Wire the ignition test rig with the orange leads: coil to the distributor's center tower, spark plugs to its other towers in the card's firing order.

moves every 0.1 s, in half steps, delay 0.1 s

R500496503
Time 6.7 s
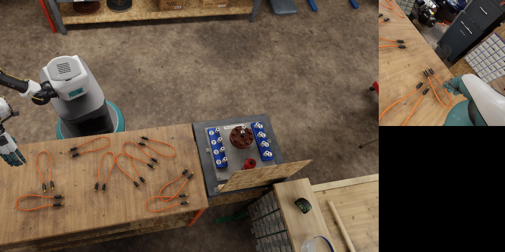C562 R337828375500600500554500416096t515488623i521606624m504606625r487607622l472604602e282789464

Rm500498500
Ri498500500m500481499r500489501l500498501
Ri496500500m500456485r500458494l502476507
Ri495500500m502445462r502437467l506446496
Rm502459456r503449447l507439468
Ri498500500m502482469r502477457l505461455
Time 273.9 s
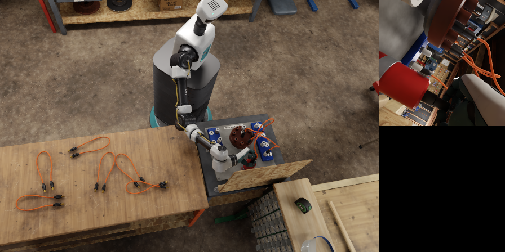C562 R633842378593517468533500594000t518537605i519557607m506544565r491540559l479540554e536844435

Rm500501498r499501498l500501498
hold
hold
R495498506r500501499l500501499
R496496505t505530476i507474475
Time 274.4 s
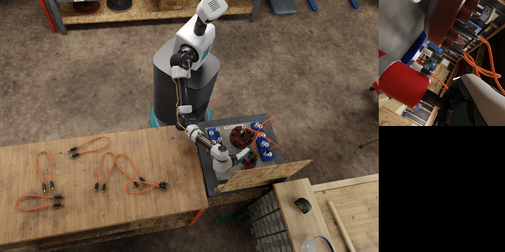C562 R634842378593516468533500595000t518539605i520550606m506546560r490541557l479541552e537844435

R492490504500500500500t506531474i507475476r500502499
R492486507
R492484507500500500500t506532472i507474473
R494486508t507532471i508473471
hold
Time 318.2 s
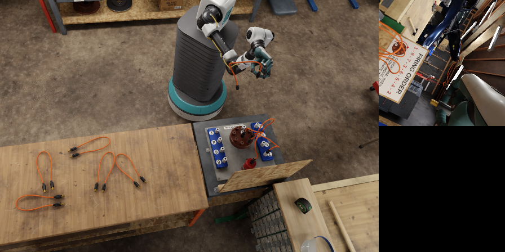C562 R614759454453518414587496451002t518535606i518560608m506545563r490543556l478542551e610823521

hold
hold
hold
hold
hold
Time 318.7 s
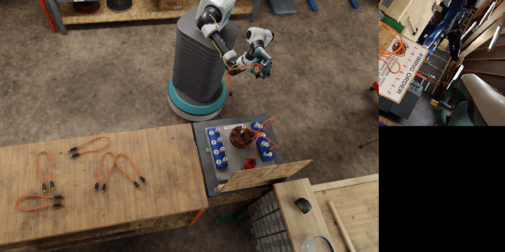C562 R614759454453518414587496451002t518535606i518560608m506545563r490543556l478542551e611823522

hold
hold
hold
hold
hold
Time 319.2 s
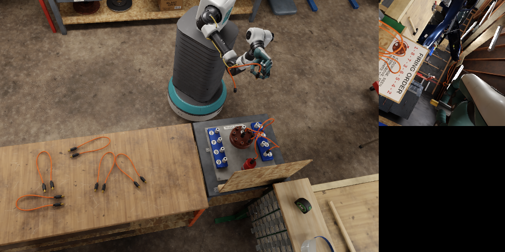C562 R614759453453518414587496451002t518535606i518560608m506545563r490543556l478542551e610823522

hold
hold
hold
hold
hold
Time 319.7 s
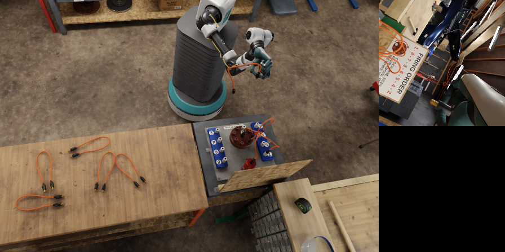C562 R614759453453518414587496451002t518535606i518560608m506545563r490543556l478542551e610823522

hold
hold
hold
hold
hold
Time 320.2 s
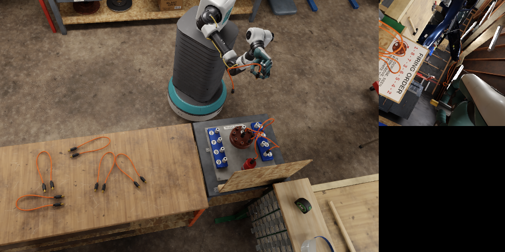C562 R614759453453518414587496451002t518535606i518560608m506545563r490543556l478542551e610823522

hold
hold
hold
Rt503526484i508469469
hold
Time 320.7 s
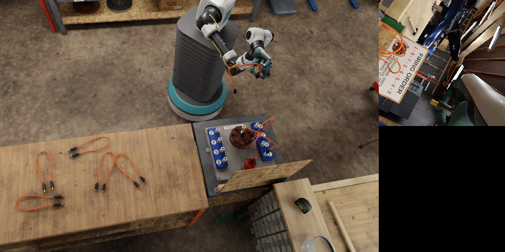C562 R614759453453518414587496451002t518535606i518560608m506545563r490543556l478542551e610823522

hold
hold
hold
hold
hold
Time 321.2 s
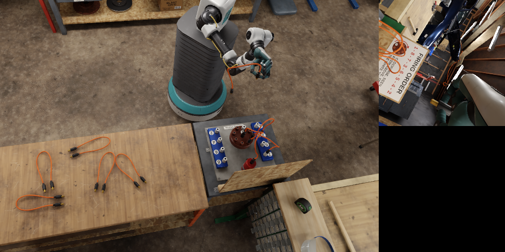C562 R614759453453518414587496451002t518536605i518560607m506545563r490543556l478542551e610823522

hold
hold
hold
hold
hold
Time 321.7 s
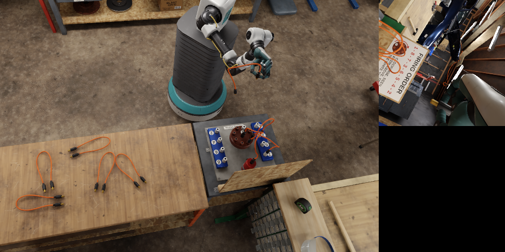C562 R614759453453518414587496451002t518536605i518560607m506545563r490543556l478542551e610823522

hold
hold
hold
hold
R499498504
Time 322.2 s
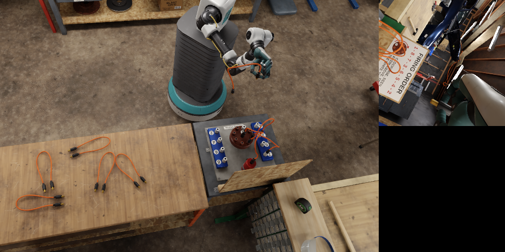C562 R614759453453518414587496451002t518536605i518560607m506545563r490543556l478542551e610823522

R502512504
R503532502
R506550502501500498500
R507562500
R510566500
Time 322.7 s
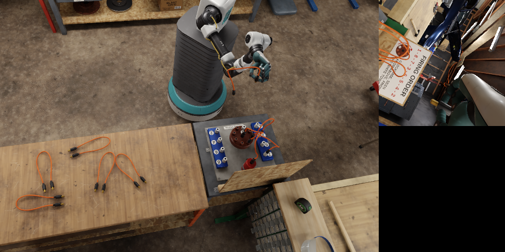C562 R615768453453519414587495451002t518536605i518560607m506545563r490543556l478542551e608829522

R510566500501500498500
R509566501
R509568501
R509568501503500500500
R509566501
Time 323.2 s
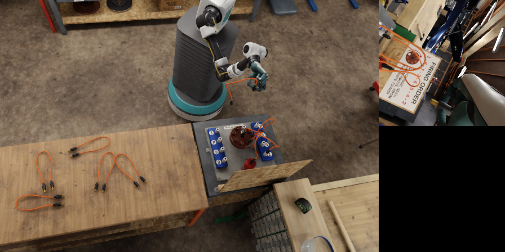C562 R618786452453520414587495451002t518536605i518560607m506545563r490543556l478542551e599845525

R509566501
R509566501501500498500
R510568500
R510568500
R510568500
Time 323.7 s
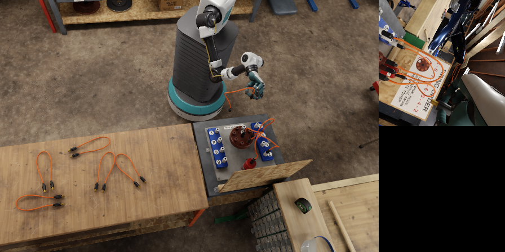C562 R620805452453522414587495451002t518536605i518560607m506545563r490543556l478542551e590857530

R509566501501500498500
R509568501
R509568501
R506568502
R503568502
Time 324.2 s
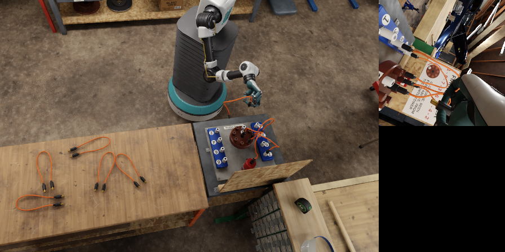C562 R623824451453522414587494451002t518536605i518560607m506545563r490543556l478542551e583867537

R500566503
R499566502
R501564498t504525485
R504554488
R512526459
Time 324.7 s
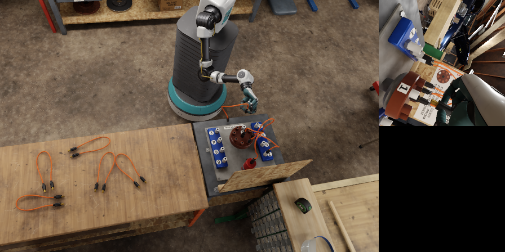C562 R623843450453523414587494451002t518536606i518560607m506545563r490543556l478542551e574874544

R522496429
R527474408501500498500
R527472408
R521484431
R512500459
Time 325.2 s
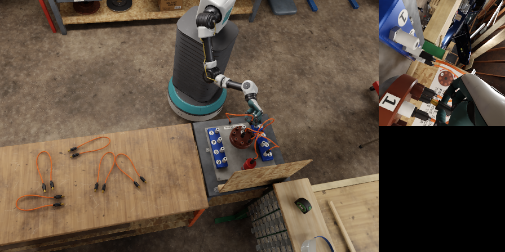C562 R629841431453523415587494451002t518536606i518560607m506545563r490543556l478542551e582866535

R505512484
R501512498
R500508503
hold
hold
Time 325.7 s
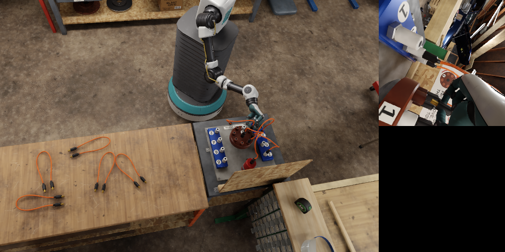C562 R630844427453523415587494451002t518535606i518560607m506545563r490543556l478542551e584863533

hold
hold
hold
hold
R498500503
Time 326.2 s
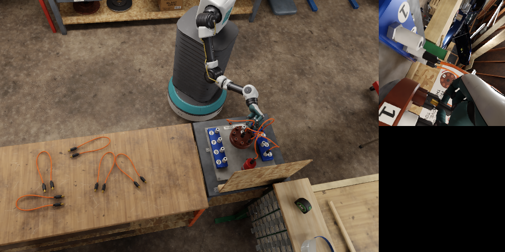C562 R630844427453523415587494451002t518535606i518560607m506545563r490543556l478542551e584863533

R498502503
R496504502502500501500
R499504502
R499508502
R500508503
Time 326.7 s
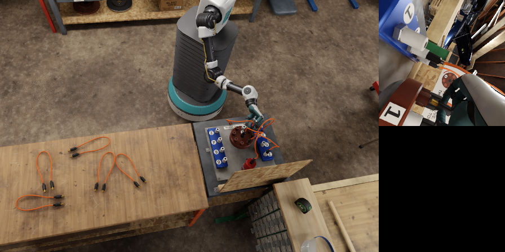C562 R630846427453524415587495451002t518535606i518560607m506545563r490543556l478542551e583864534

R499506504
R499504504
R500504503
R500504503
hold
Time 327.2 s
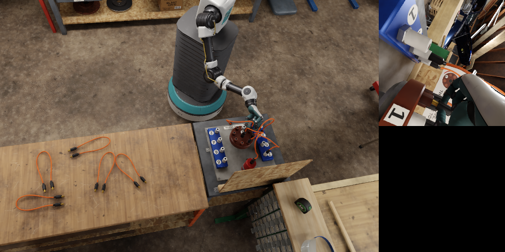C562 R629847427453523415587495451002t518536606i518560607m506545563r490543556l478542551e583864534

hold
R500510503
R500518503502500501500
R500520500
R500520500503500502500
hold
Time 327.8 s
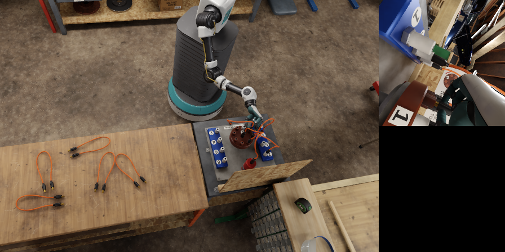C562 R630849427453524415587495451002t517536605i518560607m506545563r490543556l478542551e583864534

hold
hold
hold
hold
hold
hold
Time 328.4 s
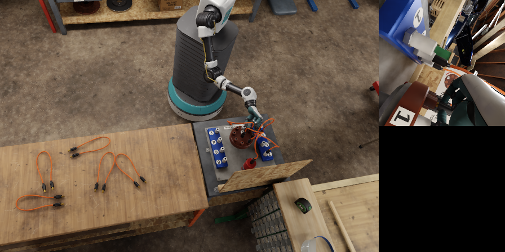C562 R630849426453524415587496451002t516536605i518560607m506545563r490543556l478542551e583864534

R499520502
R499528502504500501500
R499536502
R499542502t507527479i508468476
R499546502505502504500
R498540499505500504500
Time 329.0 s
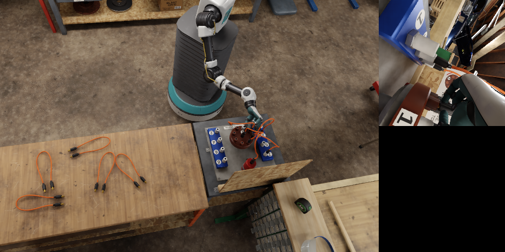C562 R630852427454525415587495451001t513537605i518561607m506545563r490543556l478542551e583865534

R500540500
hold
hold
R498544499
R498548499506502505500
R498550499
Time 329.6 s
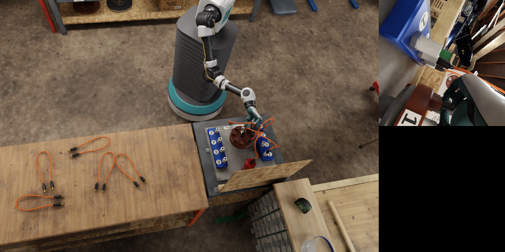C562 R629852427454525414588495452001t512538604i518562608m506545563r490543556l478542551e582865534

hold
R498552496
hold
R504502495500500500500
hold
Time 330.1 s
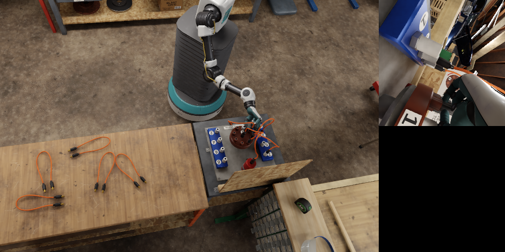C562 R629852427454525415587494452001t512538604i518562608m506545563r490543556l478542551e582865534

hold
R501506498
hold
Rt507523486i506473482
R501500498t502510495i502488495
R501492498t500499500i500501500
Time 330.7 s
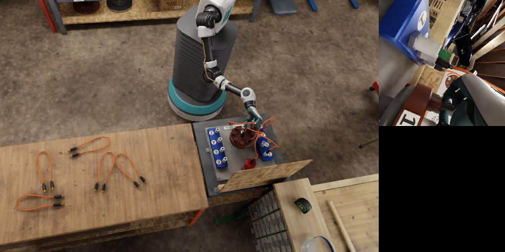C562 R630851426455525414588494452001t513536605i518560608m506545563r490543556l478542551e582865535

Rt500497500i500503500
R500492497t500496500i499505500
Rt501493502i499506500m500499505r500499502l500500502
Rt503494502i499503500m500498507r500498506l500499503
Rt504495501i500501500m500498508r500499504l501497504
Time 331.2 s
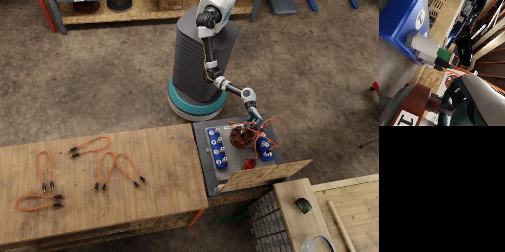C562 R630851426454525415587494452009t513531605i517565608m506545564r490543556l478542551e583865534

Rt503499500m500500506r500499503l501498505
Rt501501500m500501505r500498503l500500503
Rm500501504r500498503l500500503
Rt500501500m500501504r500499503
R497496500m500501504
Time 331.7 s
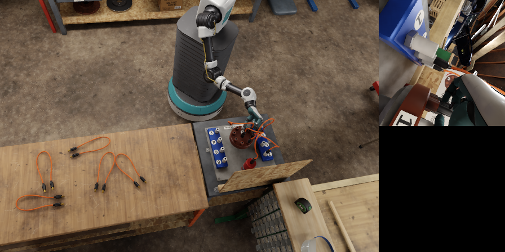C562 R630850426454525414587494452012t517527607i517566608m506543572r490539564l478539558e583865534

R496492499499500504500m500501504l500500501
R496488499497500508500m500500504r500501501
R494482498496500509500r500501501
R491480499496502509500r500501501
R491482499497502508500
R496488502498500506500
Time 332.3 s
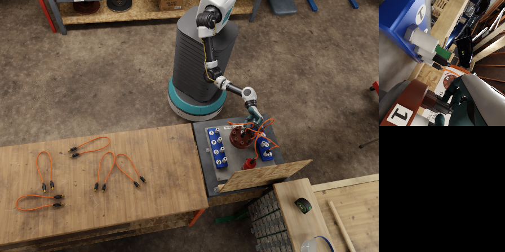C562 R629848426453520414588499452012t517528607i517566608m506544576r490540565l478539559e583864534

R497490500
Rm499500500
hold
Rm499500500
Rt500505500i500495500m500500499
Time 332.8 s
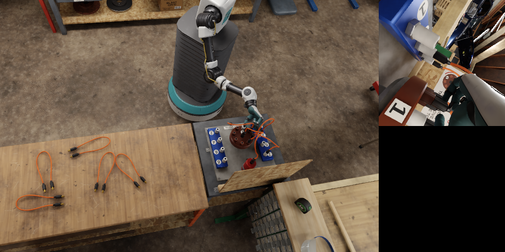C562 R629847426452518414588501452012t517528607i518566608m506544576r490540566l478539559e583864534

hold
R498492503498500499500i501495500
Ri501494500
Ri500499500
Rt501502500
Rt501503500i500500499
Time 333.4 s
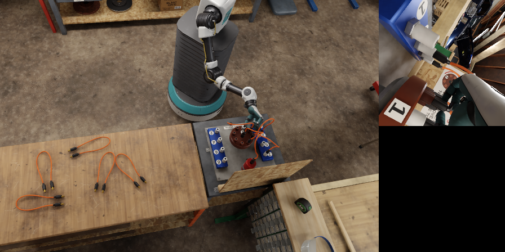C562 R629847426452517414587500452005t517533607i518562609m506544574r490540566l478539559e583864534

Rt500499500i500498499
Rt501510494i502487493m500500498r500500499l501500499
Rt503522485i505477484m500500497r500500497l501500497
Rt505530476i508471475m500500497
Rt505529478i507472477m500500497r500500497
R501494506m500500497r500500497l500500498
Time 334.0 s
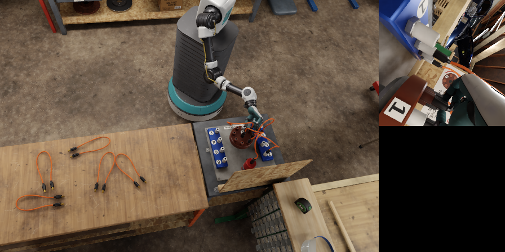C562 R629847425452517414587500451001t518536604i518559607m506545571r490540563l479539557e583864534

R502496507m500500497l500500498
R504502505t504528479i507472477r500500497l501501498
R505508504503500500500i507471477m500500497r500500497l501501498
R505512504
R505514504m500500497r500501497l500500498
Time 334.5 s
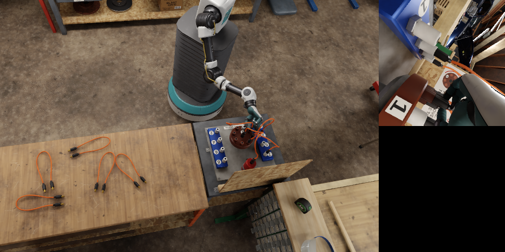C562 R628847425452517414587501451000t518538604i518559607m506546567r491540559l479540553e583864534

hold
R505514506t505528478i507472477r499501498l499501499
Rt505529477i507473475m500498500r499501499l500501499
Rt506529475i507474475m501498500r499501499l500501499
R505514514504498498500t507531473i507474474r500502499
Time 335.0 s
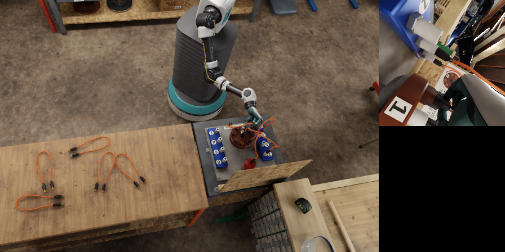C562 R628847424451517414587501451000t517540606i519550607m506547562r490542556l478541551e583863533

hold
R504508508t506528476i506476477r500500501l500500501
R500500503500500500500t503515488i503489489m500497505r500500503l501499503
R498496499497500500500t501496499i499508498m499496509r500498505l501498507
R499494502t500487500i498516500m499498508r500498505l500499505
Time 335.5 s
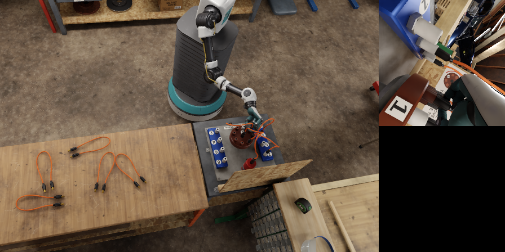C562 R628847424451517414587501451000t517540607i519552608m507545563r490543558l479540554e583863533

Rt500485500i498515500m499498512r500499505l500499503
Rt500487500i498511500m500500510r500499504l500500502
Rt500496500i499503500m500501509r500499505
R498494499t500501500m500502508r500500503l500500502
R500488500i500498500m500501508r500500503
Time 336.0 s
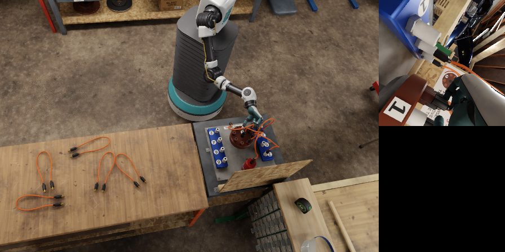C562 R629847425452516414587500451015t517525607i517568608m506542571r490540565l478540558e583864533

R500484503m500502508r500500502
R499482504501502498500r500500501
R501480506r500500499
R502480504
hold
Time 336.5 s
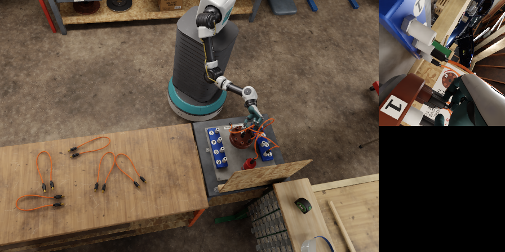C562 R629845426451517414587500451012t517528607i517566608m507543576r490540567l478540559e583864533

hold
hold
Rm499501502
Rt501505500i501495500m499501499
R499488502m500501498
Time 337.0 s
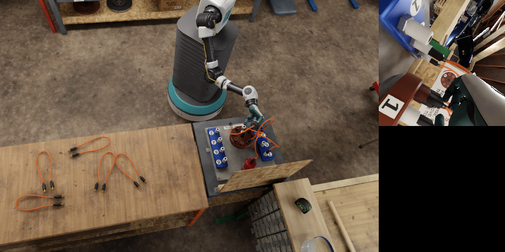C562 R629844426451517414587500451012t517528607i517566608m506543577r490540566l478540559e584863533

Rt500504500i500495500m500500498
R499490502501500498500i500495500
Rt500501500i501495500
R499496502t500502500i501495500
Rt500503500i500495500
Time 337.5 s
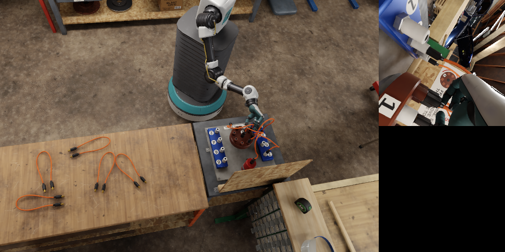C562 R629843426452518414587500451003t518533607i519559608m506543574r490540566l478540559e584863533

Rt500503500i500500499
Rt500503499i500501499
R499504502502500501500t500503499
R500512500t500503500
R501518498504500501500t500503500
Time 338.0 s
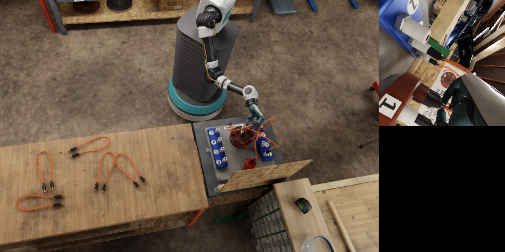C562 R629844425451518414587500451000t517537606i519559608m506543574r490540566l478540559e584863533

R500518497t501504497i501494497l501500500
R500514497t503517488i503482489m500500498r500500497l501500498
Rt505527478i506474479m500500497
Rt507529476i507472476m500500497r500500497l501500497
R499514504m500500497r500500497
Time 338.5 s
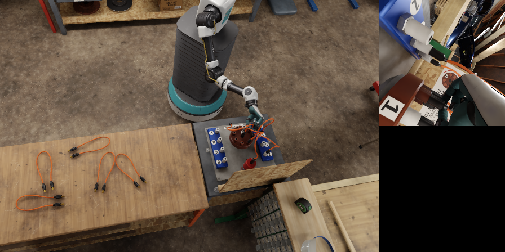C562 R629845424451518415587501451000t516541604i519554606m506544571r490540564l479540557e585862533

Rt506527479i506476480m500500497r500500497l501500498
Rt506527478i506476480m500500497r500500497l500500498
Rm500500497r500500497l500500498
Rt507527476i506475478m500500497l500500498
Ri507474477m500500497r500501497l500501498
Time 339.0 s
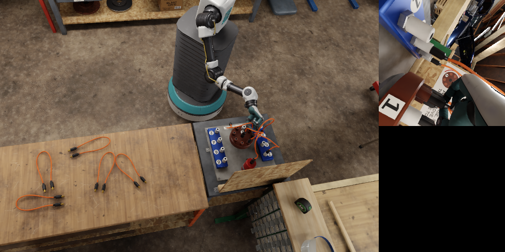C562 R628845424451518415587501450000t516543605i519552606m506546568r490540559l479540554e584862532

R504520508504500501500
R505528511t508527475i507473476l500501498
R505536511506498502500t508528474i507473475m500499498r499501499
R503544510508498503500l500501499
R504548508509500501500i507472474r500501499
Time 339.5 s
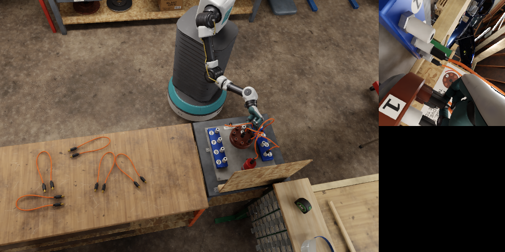C562 R628845424452519415587501451000t516545606i519553607m506547565r490541557l478541551e584862532

R504554508509500501500i508471473r500502499
R506548509t510527472m500498499
R504542508t513527474i508472473
R505540511t514526474
R504540518t514524477i507476473
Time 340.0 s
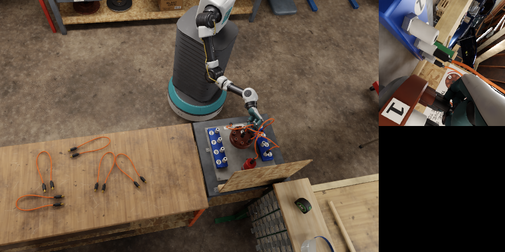C562 R629847423451521415587502451000t510552603i520545606m506546560r490543556l478542551e585862532

R505524521500498503500t514523478i506478474
R503504520497498500500
R503486520494500501500i507478473
R502472521493500500500
R503468522493498500500
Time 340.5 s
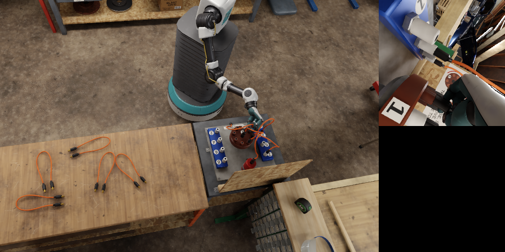C562 R628847423451520415587502450000t511554603i520543606m506546560r490543556l478542551e585862532

hold
R505470521
hold
hold
R505474521498498496500
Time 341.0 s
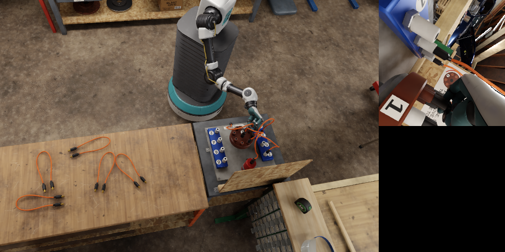C562 R628846423451517415587502450000t511555603i521543606m506545562r490543556l478542551e584863533

R504476518t513520478i506480476
R503484510501498498500t510509488i503489486m500498503r500499502l500499501
R500492503t506490500i499509498m500498509r500498506l501498503
R499494502501500498500t502476503i497522502m500499511l501498508
R500494503501500498500t505473505i497523502m500499509
